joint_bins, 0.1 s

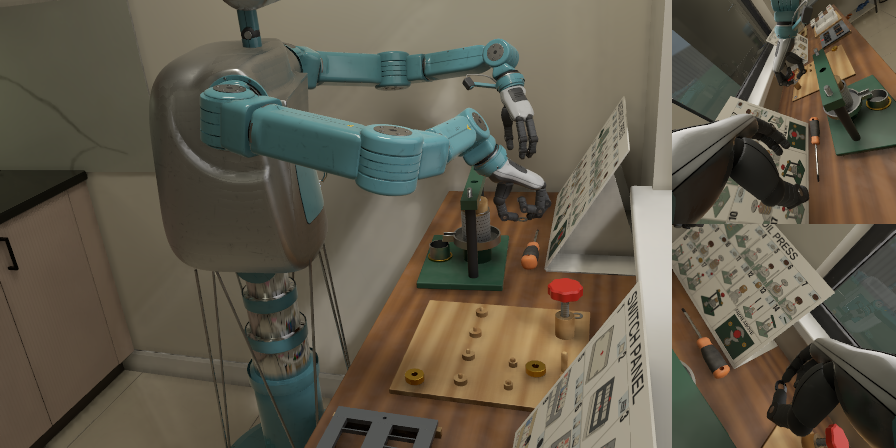R joints 85 31 -93 99 43 -70 74, 554 -106 148, 0 0 -100, 100 5 0, 6, tips 18 31 106, 18 61 108, 7 43 69. L joints 78 36 -65 68 97 -71 -46, 587 190 202, 0 0 -100, -33 94 0, 58, tips 15 -10 125, 24 -83 125, 7 -83 126. Torso joints 338. Base. Camera 380 -1303 680, -14 91 -39, 99 10 -12

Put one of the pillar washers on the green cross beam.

132 116 129 120 133 125 126 8 128 128 128 128 128 128 128 128 128 128 128 128 128 128 128 128 154 128 128 128 128 128 128 128 128 128 128 128 128 128
